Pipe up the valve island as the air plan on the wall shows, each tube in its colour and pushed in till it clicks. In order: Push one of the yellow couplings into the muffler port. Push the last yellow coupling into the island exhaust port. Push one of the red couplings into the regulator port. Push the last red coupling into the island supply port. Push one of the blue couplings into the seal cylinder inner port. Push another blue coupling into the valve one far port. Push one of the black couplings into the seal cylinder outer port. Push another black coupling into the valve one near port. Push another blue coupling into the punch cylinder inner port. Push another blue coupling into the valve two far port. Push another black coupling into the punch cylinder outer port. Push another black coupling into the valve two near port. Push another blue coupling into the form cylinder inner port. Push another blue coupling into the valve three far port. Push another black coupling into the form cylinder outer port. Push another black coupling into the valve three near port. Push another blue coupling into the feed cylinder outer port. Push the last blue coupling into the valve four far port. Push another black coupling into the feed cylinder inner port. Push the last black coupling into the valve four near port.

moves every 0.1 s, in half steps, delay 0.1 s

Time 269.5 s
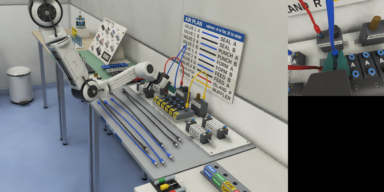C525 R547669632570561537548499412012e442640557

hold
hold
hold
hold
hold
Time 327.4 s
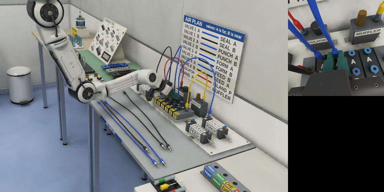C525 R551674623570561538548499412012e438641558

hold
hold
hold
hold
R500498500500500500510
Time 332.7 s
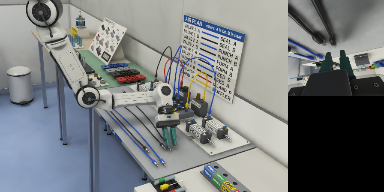C525 R537687523518574435596500526020e445640544

R500518502
R497508512
R495502520
R492500526
R492500526
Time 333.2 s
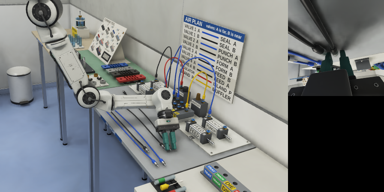C525 R536690525518574435596500527020e445640545

R493500520
R495500512
R498500506
hold
hold
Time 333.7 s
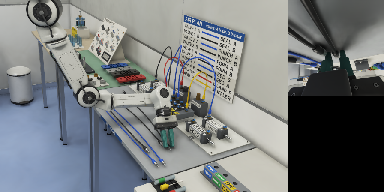C525 R535690529518574435596500527020e444640546

R500500500500500500480
hold
hold
hold
hold
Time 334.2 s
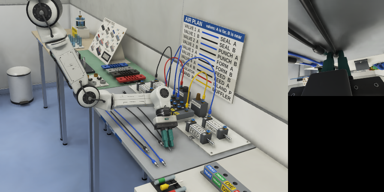C525 R535691529518574435596500527012e444640546

hold
hold
hold
hold
hold
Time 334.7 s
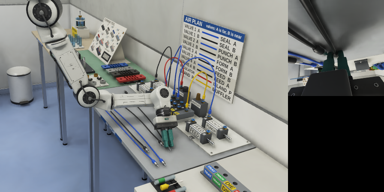C525 R535691529518574435596500527012e444640546

R500476500504502496500
R502452500511504491500
R506442498523508483500
R508442500531514478500
R510446501538516474500
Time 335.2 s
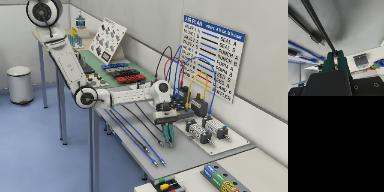C525 R536681529522580444597488522012e442641544

R512452501542516472500
R516458501544516473500
R518462503544518475500
R518468503543518477500
R520470503545516477500
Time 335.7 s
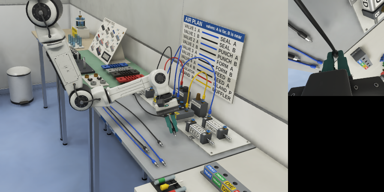C525 R540670530536589472592462497012e439642542

R522474503545516479500
R522476505545518481500
R524478505545520481500
R526480506547520483500
R528484506547520485500
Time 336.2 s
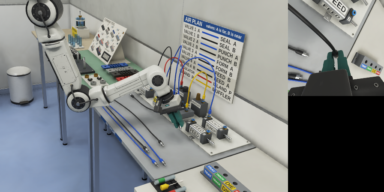C525 R546663531551586502580453463012e438643540

R532488508547520487500
R536492508547522489500
R541496511547524493500
R553500519546526497500
R566504528546526501500
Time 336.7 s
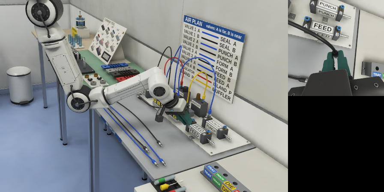C525 R555661534562575525565470431012e442641539

R590506539540524502500e560476500
R607508551532522504500
R613510555524518503500
R611510561518512503500
R599514554510508503500
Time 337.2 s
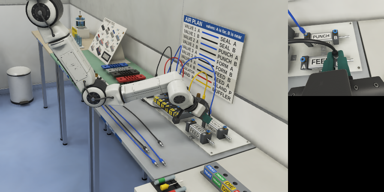C525 R581664546566567535550496414012e462631541

R583516545504504502500
R560518534502502502500
R539518522
R517512511
R506504502
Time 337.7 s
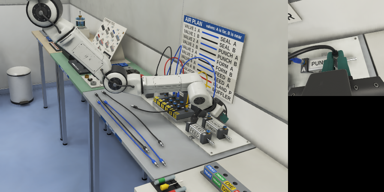C525 R599668555566567536548500412012e477619544

hold
hold
hold
hold
hold
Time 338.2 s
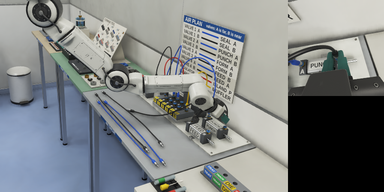C525 R599669555566567536548500412012e477619544

hold
hold
hold
R500504500
R502508500
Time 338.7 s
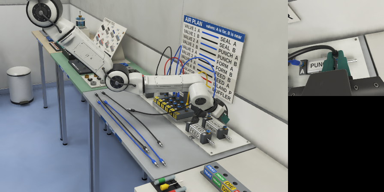C525 R599669555565567536548500412012e477619544

R502510498
R500508498
R498508500
R498510500
R500510500
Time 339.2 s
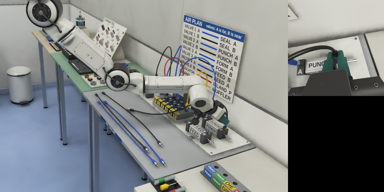C525 R599671555565567536548500412012e477618544

R500508500500500502500
hold
hold
hold
hold
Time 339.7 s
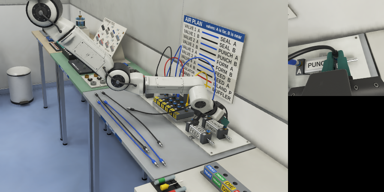C525 R599672555565567536548500412012e478618544

hold
R498512500
R496518500498500504500
R496524500
R496526500498500506500
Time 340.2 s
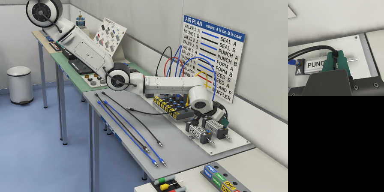C525 R599673555565567535548500412012e478617544

R494530498
R494534498496502506500
R492538498
R492540500496500508500
R492540498
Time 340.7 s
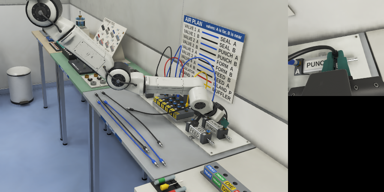C525 R599674555565567535547500412012e478617544

R492540498
hold
R492538500
R494528500498502506500
R496516500498502504500
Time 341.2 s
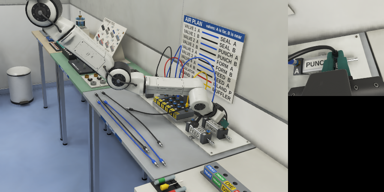C525 R599674555565567536548500412012e478617544

R498506500498502502500
R500500500
R500498500500500502500
R500496500
R500496500500500500500
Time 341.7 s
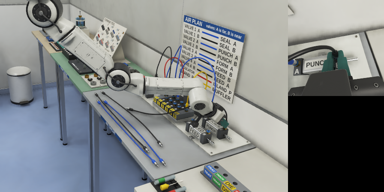C525 R599674555565567535547500412012e478618544

hold
hold
hold
hold
R500498500500500500510
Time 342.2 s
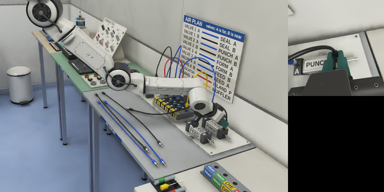C525 R599674555565567535547500412012e478617544

R500498500500500500508
hold
hold
hold
R498504500
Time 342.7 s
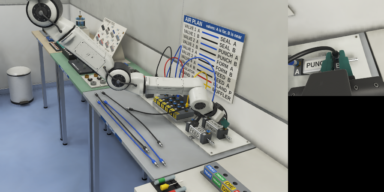C525 R599674555565567535547500412022e478617544

hold
hold
hold
hold
hold
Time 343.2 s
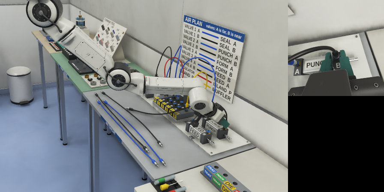C525 R599674555565567535547500412020e478617544

hold
hold
hold
hold
hold
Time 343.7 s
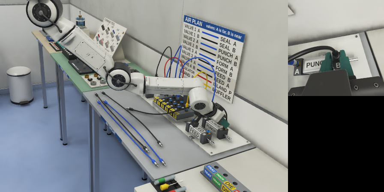C525 R599674555565567535547500412020e478617544

hold
hold
hold
hold
hold
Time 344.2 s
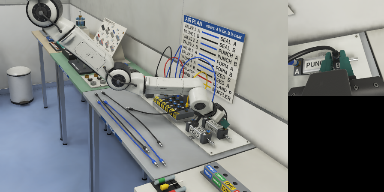C525 R599674555565567535547500412020e478617544

hold
hold
hold
hold
hold
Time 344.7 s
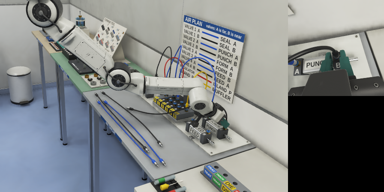C525 R599674555565567535547500412020e478617544

hold
hold
hold
hold
hold
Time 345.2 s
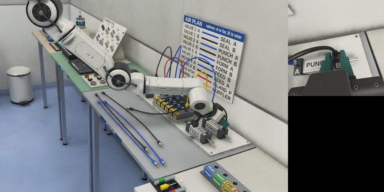C525 R599674555565567535547500412020e478617544

hold
hold
hold
hold
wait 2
R483486491502500500500
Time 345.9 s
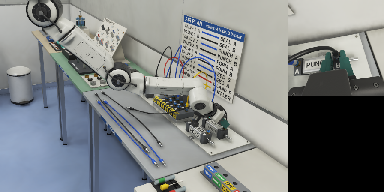C525 R599674555565567535547500412020e478617544

R459474480
R430466466506502502500
R410462461510504505500
R392464461513504509500
R380468471519506513500
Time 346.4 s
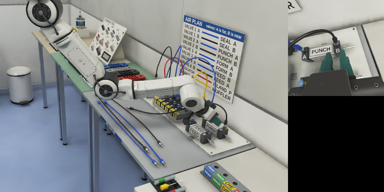C525 R583667548564567537545505411020e459633541

R372474488523506519500
R371480506527506524500
R374486530528508530500
R375492551528508534500
R382498571526508540500
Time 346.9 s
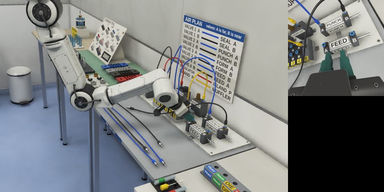C525 R550661549554570547535533412020e437643540

R389504583523508543500
R398510594519510547500
R404516598517510551500
R412520601511510553500
R420522599507510555500
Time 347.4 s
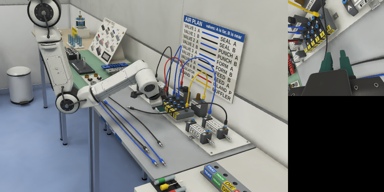C525 R522663571528578557507557418020e425646542

R426526598503510554500
R432530594499508554500
R439530588495508552500
R445530583493510552500
R451530575491510552500
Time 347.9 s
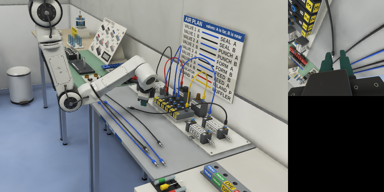C525 R504671596494584555473551419020e428645547

R458528566489510551500
R467524552489510545500
R476520539490508537500
R487516523490506527500
R493510512491504517500
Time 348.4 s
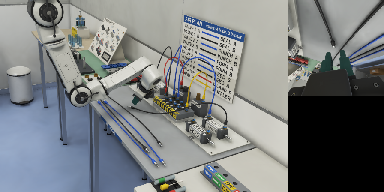C525 R495678611464580548449527418020e437642554

R496504504495502510500
hold
R500500500
hold
hold
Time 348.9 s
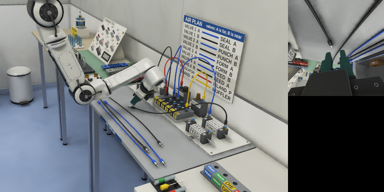C525 R494679612460579546447521418020e438641554

hold
hold
hold
hold
hold
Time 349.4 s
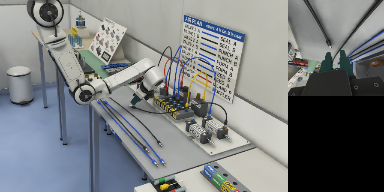C525 R494679612460579546447521418020e438641554

hold
hold
hold
hold
hold
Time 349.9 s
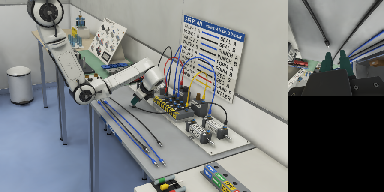C525 R494679612460579546447521418020e438641554

hold
hold
hold
hold
hold
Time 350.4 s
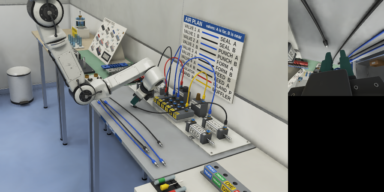C525 R494679612460579546447521418020e438641554

R500496498500502498500
R503484486504506494500
R508470472511510491500
R511456459515514489500
R511448453515516487500
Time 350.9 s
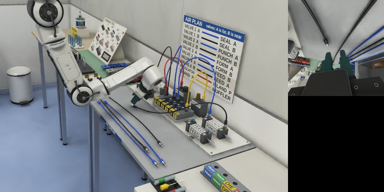C525 R495676609465579550444526421020e436643552

R509454458513514487500
R508466470511510491500
R505482486
R502494494502502498500
hold
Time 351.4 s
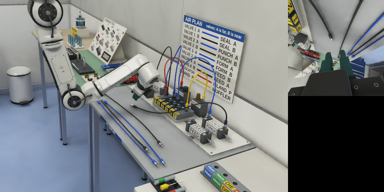C525 R497665600478576561439539431020e430645547

hold
hold
R501508516496498506500
R502520532489498513500
R505532548483498519500
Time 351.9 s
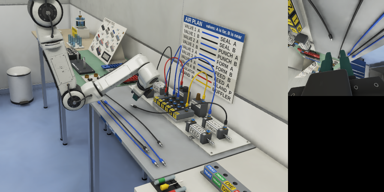C525 R497666601477576561439538430020e430644548

R506540558481498523500e552482531
R506540560481498523500
R507536553481498521500
R503526542485498517500
R502518530489500511500
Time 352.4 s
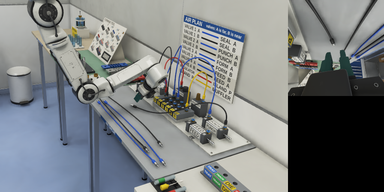C525 R499677616459579546436511424020e445638558

R501510514
R502502504
hold
hold
hold
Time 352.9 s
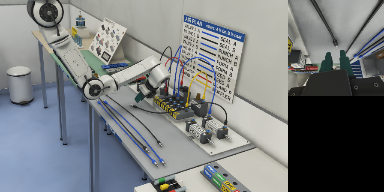C525 R499679619457579543435506424020e447637559

R494506506500498502500
R487512511498496504500
R481520519496494504500
R479524521496494504500
R479530521496496504500
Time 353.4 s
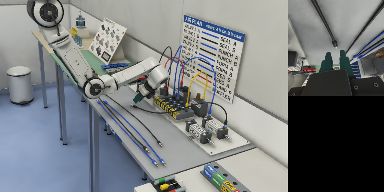C525 R496683622453579539438502422020e447637561

R483530515498498504500
R487528511498498502500
R494524508
R496518504
R498512500500500500500
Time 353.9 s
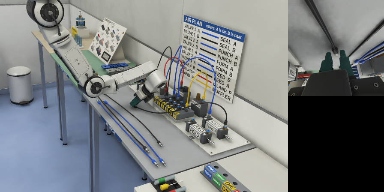C525 R493690625451579538439500421020e447636563

hold
R500502500
R502500500500500500480
hold
hold
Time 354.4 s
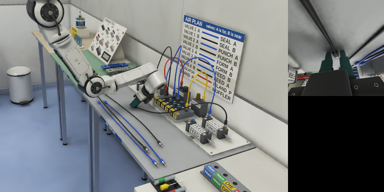C525 R493691625451579537439500421020e447636563

hold
hold
hold
hold
hold
R500476498500498494500
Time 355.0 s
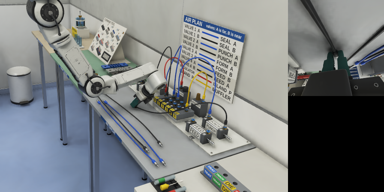C525 R493691625451579537439500421012e447636563

R502452498501496488500
R506436494502490474500
R508434492500484462500
R513438491501482454500
R517448489501480452500
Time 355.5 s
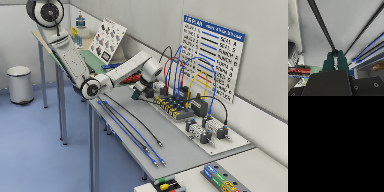C525 R495676624470589534450516415012e441639560

R521456487499480452500
R523462485497480452500
R525466483497480450500
R527470484497480450500
R529474482495478452500
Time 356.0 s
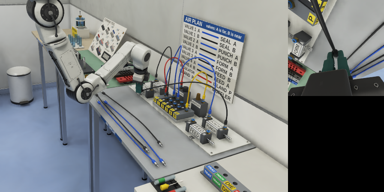C525 R501665620507595530478531408012e434642556

R531478482495478452500
R533484480495478452500
R533488480493478451500
R537492480491478451500
R541494478491476451500
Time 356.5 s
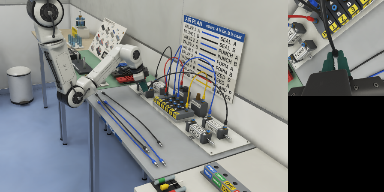C525 R510661615541586530511528405012e425645551

R547500479491474453500
R555504483489474455500
R570510496487474455500
R588512507489476457500
R591516519492482467500
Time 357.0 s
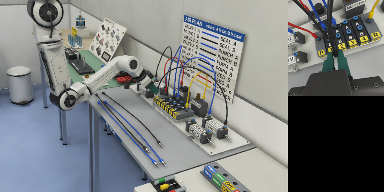C525 R527663612565567535541507409012e422646548

R583522527493488480500
R562524528497492490500
R541524520
R519516509
R506506502
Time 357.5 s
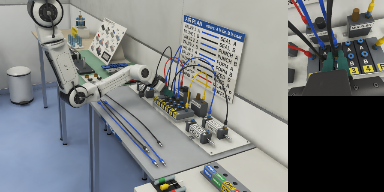C525 R542669618569562537548499412012e431644552

hold
hold
hold
hold
hold
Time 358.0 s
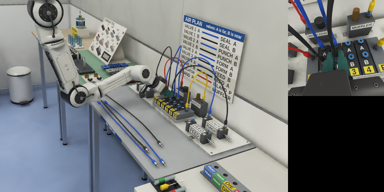C525 R542669618569562537547500412012e431644552

hold
R500504500
R498508502500500498500
R498510502
R498508500
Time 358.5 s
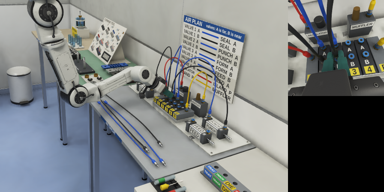C525 R542670618570561537547499412012e430644552

R500508500
R500510500
R500510500
R498508500500500502500
hold
